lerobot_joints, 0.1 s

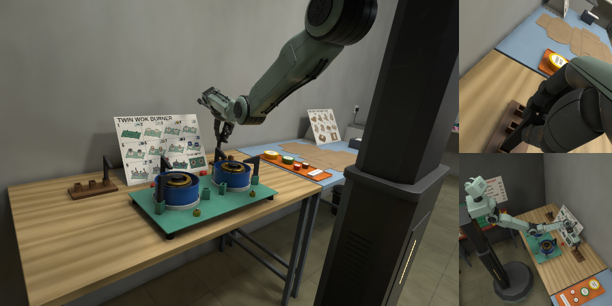R joints 14 44 53 -36 -79 80, 771 -289 163, 17 -3 -98, 0 -100 3, 6, tips 20 43 148, 31 68 150, 8 68 150, -14 52 67. Torso joints 709. Base. Camera -247 589 503, 70 -65 -30, -66 -75 10
{"j1.pos": 14.1, "j2.pos": 44.0, "j3.pos": 53.2, "j4.pos": -35.6, "j5.pos": -79.4, "j6.pos": 80.5, "grip.pos": 5, "thumb_x.pos": 19.7, "thumb_y.pos": 43.5, "thumb_z.pos": 148.5, "index_x.pos": 31.0, "index_y.pos": 68.2, "index_z.pos": 149.8, "middle_x.pos": 7.7, "middle_y.pos": 68.4, "middle_z.pos": 150.1, "ring_x.pos": -13.5, "ring_y.pos": 51.9, "ring_z.pos": 67.2, "t1.pos": 708.6, "forward.pos": 0.0, "left.pos": 0.0, "turn_left.pos": 0.0}

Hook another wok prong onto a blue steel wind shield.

{"j1.pos": 14.1, "j2.pos": 43.9, "j3.pos": 53.0, "j4.pos": -35.6, "j5.pos": -79.2, "j6.pos": 80.6, "grip.pos": 0, "thumb_x.pos": 23.6, "thumb_y.pos": 73.9, "thumb_z.pos": 135.2, "index_x.pos": 28.0, "index_y.pos": 53.4, "index_z.pos": 143.9, "middle_x.pos": 6.7, "middle_y.pos": 52.4, "middle_z.pos": 142.0, "ring_x.pos": -13.5, "ring_y.pos": 51.9, "ring_z.pos": 67.1, "t1.pos": 733.4, "forward.pos": 0.0, "left.pos": 0.0, "turn_left.pos": 0.0}
